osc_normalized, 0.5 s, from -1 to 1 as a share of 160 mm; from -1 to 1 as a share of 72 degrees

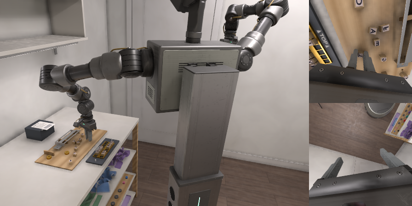R 419 -447 491, 0 0 -100, 0 100 0, 110. L 383 454 30, 0 0 -100, 83 55 0, 17. Base. Camera -763 423 742, 87 -29 -39, -29 -95 4

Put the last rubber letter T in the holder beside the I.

[0.000, 0.000, 0.000, 0.000, 0.000, 0.000, -1.00, -0.031, -0.031, 0.235, 0.000, -0.001, -0.153, 0.76, 0.000, 0.000, 0.000]
